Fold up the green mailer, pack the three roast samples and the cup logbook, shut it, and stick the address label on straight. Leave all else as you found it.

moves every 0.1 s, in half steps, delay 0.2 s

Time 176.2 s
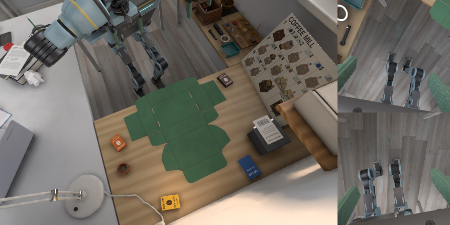C566 R448641403499600500422500437110e388607359 L525635432500600501422500437110e559603497

hold
B504500494
B515500480
B528500462
B539499448
B545499440
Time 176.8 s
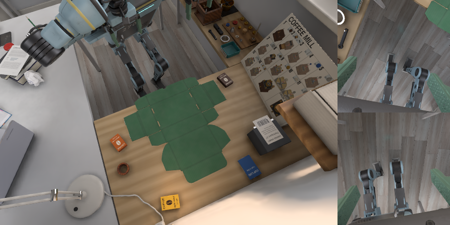C566 R446641400500600500420500440110e386607358 L525635425500600500420500440110e561603492

B546499440
B540499447
B529499461
B515500479
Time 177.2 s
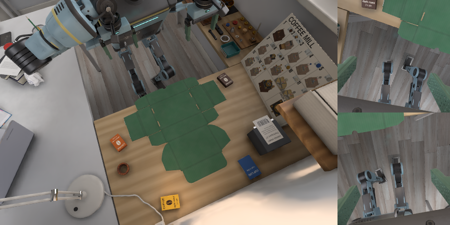C566 R441641381500600500411500455110e375607352 L523636392500600501411500455110e570603454

hold
hold
hold
hold
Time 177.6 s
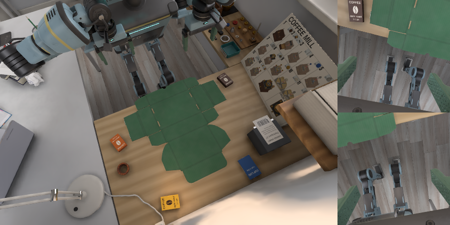C566 R439641376500600500408500460110e370607349 L521635383500600501408501460110e571603436

hold
hold
hold
hold
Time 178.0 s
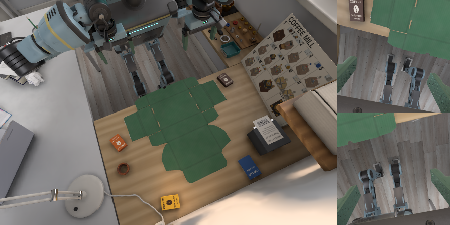C566 R439641376500600500409500460110e370607349 L521635383500600501408500460110e571603437

L498500500
L494502501501498504500
L485502501500494508500
L480502500501490513500e501498504
L471502500502488519500e503498507
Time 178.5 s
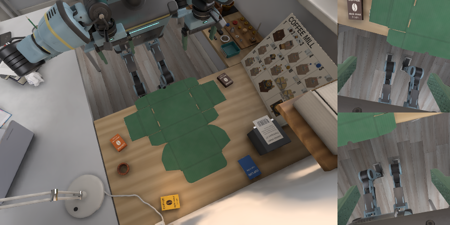C566 R439641376500600500408500460110e370607349 L520636383498600501409499459110e571603437

L465502501501484523500e503502505
L459502501503480525500e505504505
L453498500506478530500e505504505
L447492499509474535500e505500507
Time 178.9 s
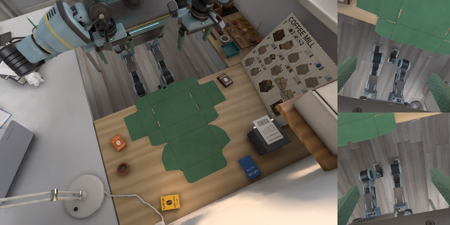C566 R439641376499600500408500460110e370607349 L514636383484599501415487449110e572603438

L443486500510470539500e504500509
L439480499513466542500e506502510
L438472495519462545500e507506508
L437464490522458548500e506504510
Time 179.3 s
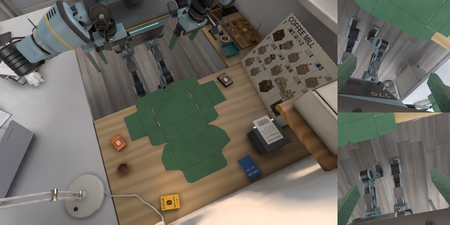C566 R439641376500600500409500460110e370607349 L502634383458591502433471432110e573603439

L440456485528454551500e508504512
L445446480533450554500e508504512
L453438473539448557500e510506512
L463432463544446561500e510508512
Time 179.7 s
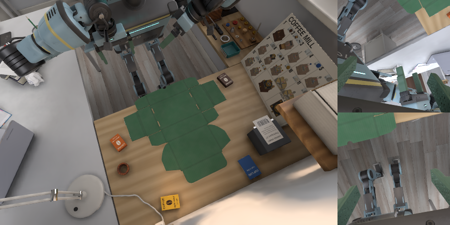C566 R439641376500600500408500460110e370607349 L488626381429570498471469409110e574604441

L475428454548446562500e508506512
L489428445554446565500e508506512
L506428436557444568500e509506514
L526434428563444569500e509506514
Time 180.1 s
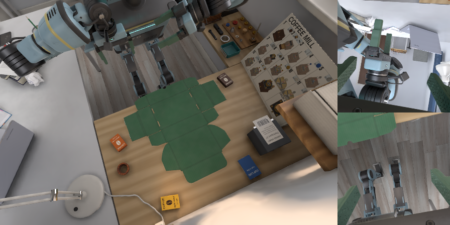C566 R439641376499600500408500460110e370607349 L481611372408536483519501402110e575605443

L544444421566444572500e509508514
L560456419566446574500e507506514
L575474416568446574500
L589490419569446576500
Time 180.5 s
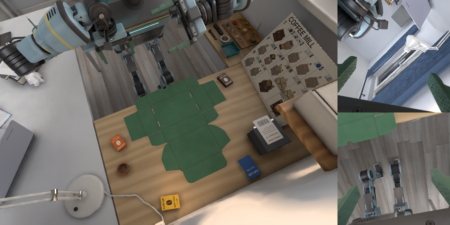C566 R439641376499600500409500460110e370607349 L488598356412504453540561431110e577606446

L600510425568446576500
L611532432568446576500
L615550443565444577500
L613566459564444575500
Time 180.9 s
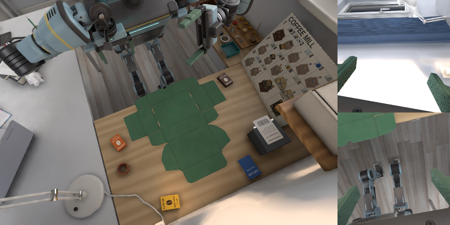C566 R439641376500600500408500460110e370607349 L508598339440495420510598486110e579607449

L610582475562444573500
L604592490559444570500e505504513
L595600506555444567500e506506511
L586602520552444560500e504502511
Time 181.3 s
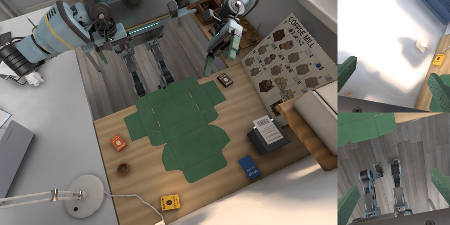C566 R439641376500600500408500460110e370607349 L532613331476515404453585525110e580609452

L576604535551446556500e504502511
L566602547548446551500e504504511
L552594554545448547500e503504507
L542588560542450542500e502502509
